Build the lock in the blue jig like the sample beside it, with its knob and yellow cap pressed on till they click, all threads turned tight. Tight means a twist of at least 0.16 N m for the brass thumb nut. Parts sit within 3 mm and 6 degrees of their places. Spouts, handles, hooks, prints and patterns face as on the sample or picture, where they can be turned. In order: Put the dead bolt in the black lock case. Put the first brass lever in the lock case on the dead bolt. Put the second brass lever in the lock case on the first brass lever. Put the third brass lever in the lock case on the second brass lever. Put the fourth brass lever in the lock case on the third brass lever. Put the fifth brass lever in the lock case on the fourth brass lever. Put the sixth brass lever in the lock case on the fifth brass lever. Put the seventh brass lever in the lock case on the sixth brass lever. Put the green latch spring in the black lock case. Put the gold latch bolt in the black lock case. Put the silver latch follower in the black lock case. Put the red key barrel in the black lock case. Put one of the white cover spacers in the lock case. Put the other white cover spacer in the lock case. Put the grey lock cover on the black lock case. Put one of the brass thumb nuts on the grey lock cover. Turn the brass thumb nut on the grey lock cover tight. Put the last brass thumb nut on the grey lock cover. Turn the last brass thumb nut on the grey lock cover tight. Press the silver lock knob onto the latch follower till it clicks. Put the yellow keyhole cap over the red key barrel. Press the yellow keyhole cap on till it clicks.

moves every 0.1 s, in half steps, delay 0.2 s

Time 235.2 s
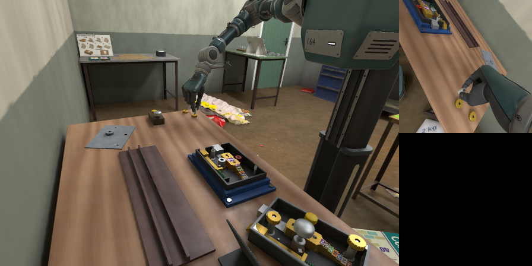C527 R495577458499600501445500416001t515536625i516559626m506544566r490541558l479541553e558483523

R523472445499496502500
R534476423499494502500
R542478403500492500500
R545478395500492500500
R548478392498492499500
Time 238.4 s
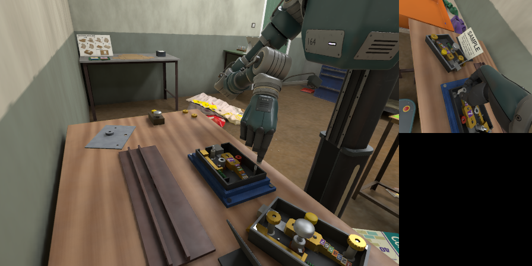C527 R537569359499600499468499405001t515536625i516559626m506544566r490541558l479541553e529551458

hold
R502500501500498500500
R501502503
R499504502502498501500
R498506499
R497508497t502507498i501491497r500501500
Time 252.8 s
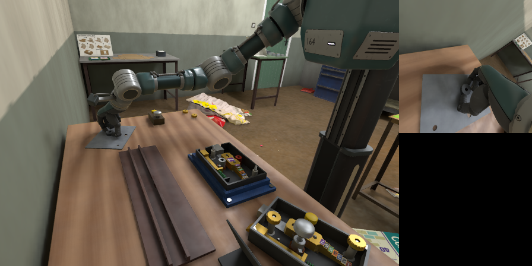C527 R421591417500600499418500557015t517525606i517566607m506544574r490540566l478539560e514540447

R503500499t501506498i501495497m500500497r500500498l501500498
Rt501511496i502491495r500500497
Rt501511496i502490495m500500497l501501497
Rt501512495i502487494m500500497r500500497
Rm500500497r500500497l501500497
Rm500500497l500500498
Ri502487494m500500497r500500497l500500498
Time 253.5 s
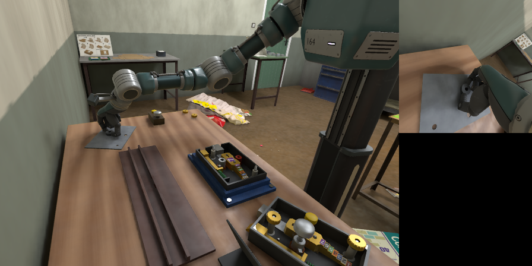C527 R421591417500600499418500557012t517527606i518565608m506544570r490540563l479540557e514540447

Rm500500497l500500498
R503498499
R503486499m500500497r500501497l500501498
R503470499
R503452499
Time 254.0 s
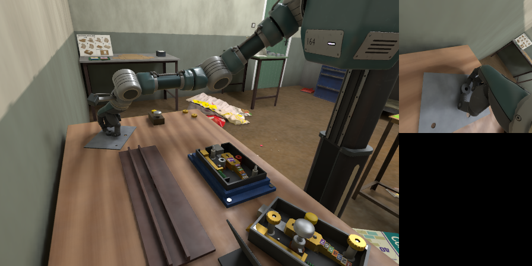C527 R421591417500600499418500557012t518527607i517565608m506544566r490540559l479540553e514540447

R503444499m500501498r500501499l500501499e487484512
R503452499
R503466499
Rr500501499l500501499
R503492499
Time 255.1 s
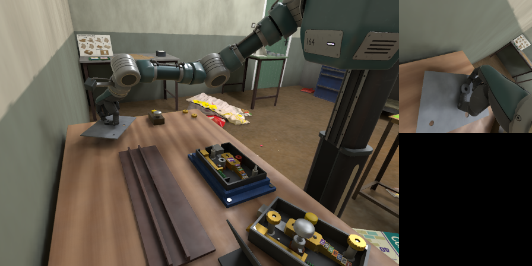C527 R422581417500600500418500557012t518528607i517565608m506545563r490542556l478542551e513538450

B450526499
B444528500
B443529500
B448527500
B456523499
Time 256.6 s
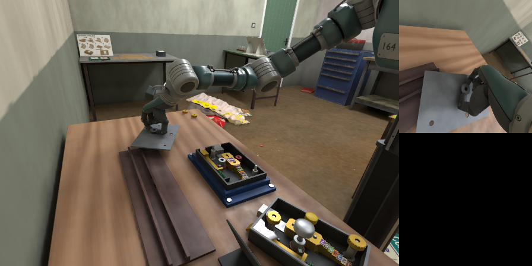C527 R464581404500600499418500558012t518528607i517565608m506545563r490542556l478542551e555537437

hold
hold
R503480499
R505466498
R508458495500498500500
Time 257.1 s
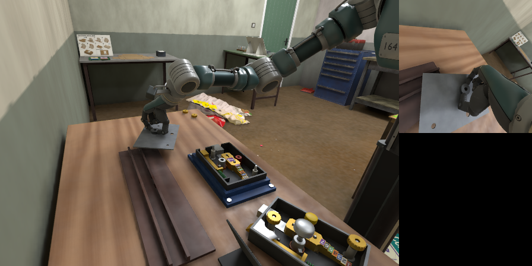C527 R465580404500600500418500558012t517528607i519565608m506545563r489543556l478542551e556537437

R516464491500496500500
R525474484500494500500
R537482476500490500500
R552486464499486497500
R563486458499482497500
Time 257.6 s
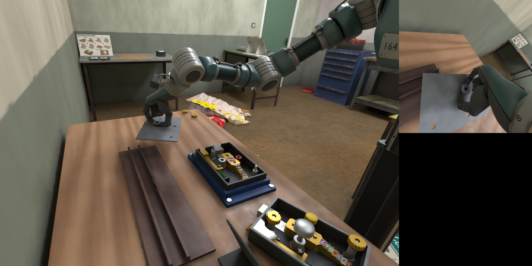C527 R468573402500600500417500555012t517528607i519565608m506545563r489543556l478542551e556537439

R576486452501480498500
R585486447500478500500
R592486439498474499500e525522512
R597490437499472497500e522520509
R597494437501474498500e523520502
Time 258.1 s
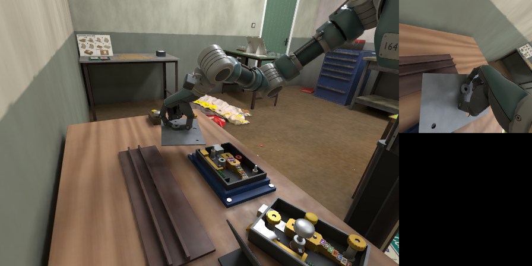C527 R485570391500600499409500540012t517528607i519565608m506545563r489543556l478542551e562543442

R592498439501476498500e523520496
R581498445499478497500e519516495
R569500454499480497500e515514495
R557500462499484497500
R546502469501486498500
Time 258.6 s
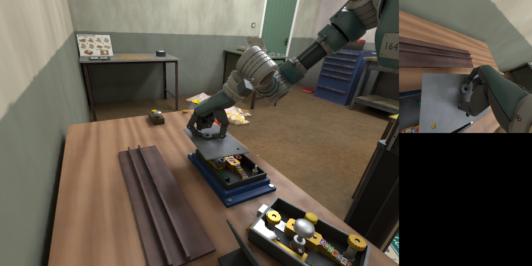C527 R507570377501600499402501520012t517528607i519565608m506545563r489543556l478542551e568548443

R532508478
R523518485500494500500
R514520492
R505516498
hold
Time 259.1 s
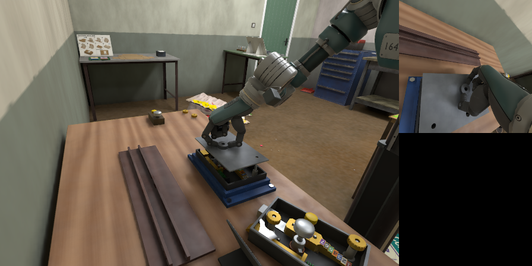C527 R516572371502600500401502512012t517528607i519565608m506545563r489543556l478542551e571551441

R503502499
hold
hold
hold
R501498498501502498500
R503502499501504498500
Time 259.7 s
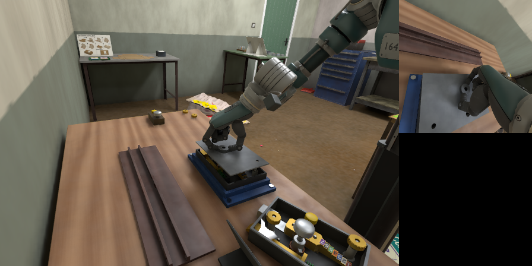C527 R516575371502600500401502511012t517528607i519565608m506545563r489543556l478542551e572552442

R503502497501506498500
R505502498503506499500
R503500497
hold
hold
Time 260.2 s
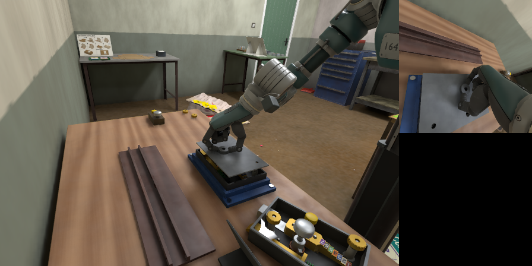C527 R516576371503600500401503514012t517528607i519565608m506545563r489543556l478542551e572552440

hold
hold
R503498499
R502500501497500501500
R502504501
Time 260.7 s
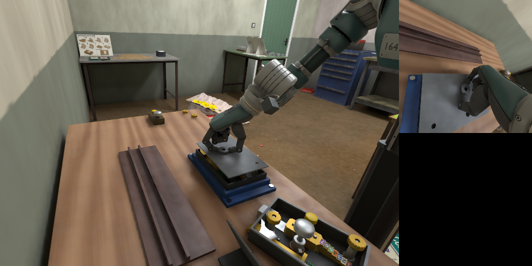C527 R516576371503600501401503515012t517528607i519565608m506545563r489543556l478542551e572552440

R503508499
R501508496
R501508496
hold
hold
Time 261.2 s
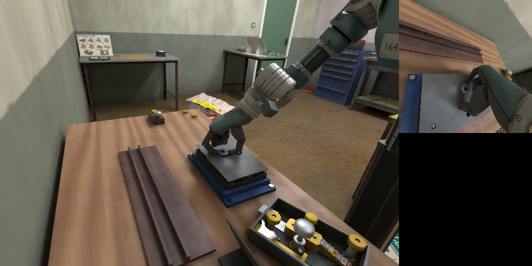C527 R516578371502600500401502515012t517528607i519565608m506545563r489543556l478542551e573553441

hold
hold
R503496499
hold
Rt501511494
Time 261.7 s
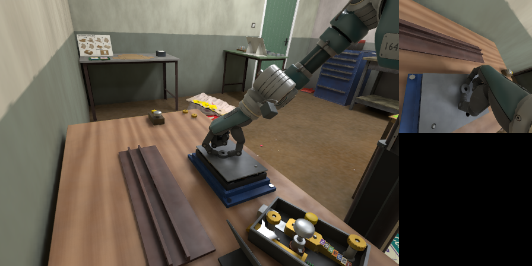C527 R516579371502600500401502515012t517528607i519565608m506545563r489543556l478542551e573553441

hold
hold
R503500499
R503504499
R503506499503500499500
R503504499
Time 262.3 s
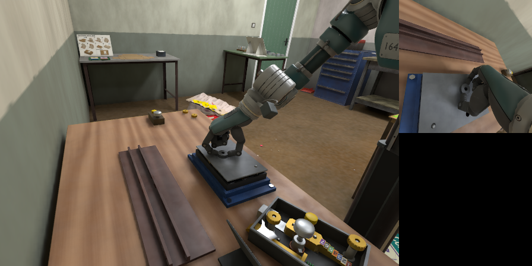C527 R516579371502600500401502515012t517528607i519565608m506545563r489543556l478542551e573553441

hold
R503498499
R503498499
hold
hold
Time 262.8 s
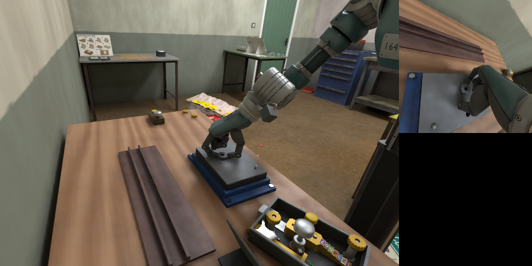C527 R516580371503600501401503515012t518528607i519565608m506545563r489543556l478542551e573553441

hold
R503498499t501509496i501490495
Rt500503499i500496499
R503498499t500499500i500501500
Rt500498500
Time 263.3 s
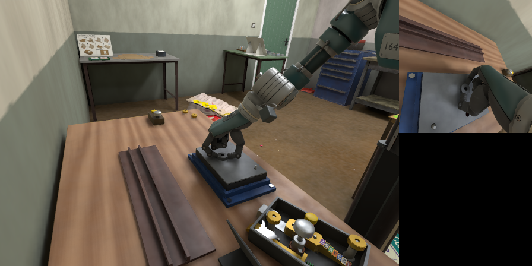C527 R516580371503600501401503515012t518528607i519565608m506545563r489543556l478542551e574553441

Rt500498500i500502500
Rt500497500i500502500
Rt499495500i499507500m500500502r500499501l500499501
Rt499495500i499507499m500499506r500500503l501498505
Rt499497499i498505499r500498506l500498503
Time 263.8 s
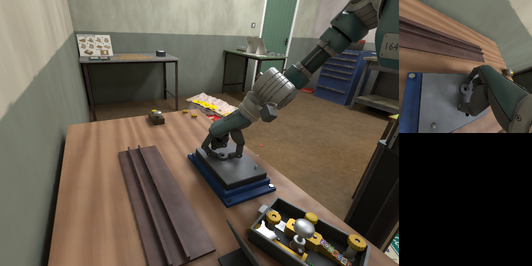C527 R516580371503600501401503515016t518525607i519567609m506545563r489543556l478542551e573553441

Rm500500506r500499504l501498505
Rm500500506r501497504l500500503
Rm500500505r501498503
Rr500499503l501500502
Rr500500502
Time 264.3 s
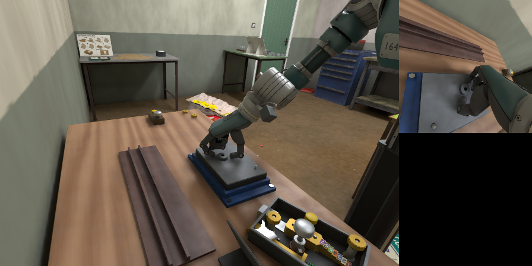C527 R516580371503600501401503515023t516521606i517573608m506544571r490541562l478540556e573553441

Rm500500501
Rr500501502l500500501
R503494499
R503482499
R503470499l500499501
R501462496
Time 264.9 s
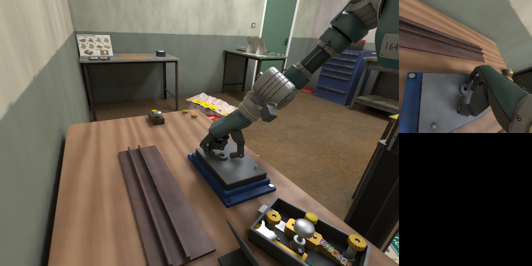C527 R516580371503600501401503515023t516521606i516573608m506544574r490540566l478540559e573553441

R503464497e483488500
R503472499
R502484501
R503492499
hold
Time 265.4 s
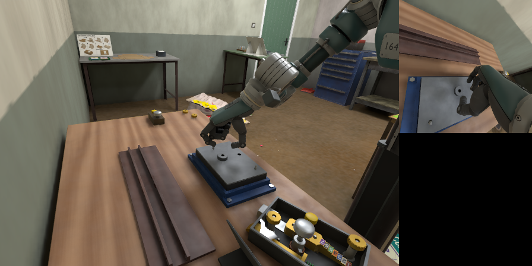C527 R516572371503600501401503515023t516521606i516573608m506544574r490540566l478539560e570551440

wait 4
R501500498
hold
hold
R503500499
hold
hold
Rt500499501i500501502m500500501
Rt501495508i500507510m499501511
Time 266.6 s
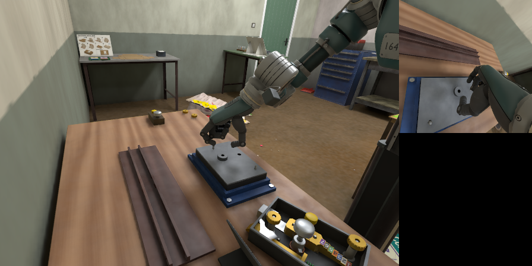C527 R516572371503600501401503515023t516521606i516573608m506544574r490540566l478539560e570551440

Rt503484516i501520517m498512533
Rt501474516i505527514m499541547
Rt498473509i507523506m501555540
Rm502550519
Ri503504499m502529503
Rt499497499m500512499
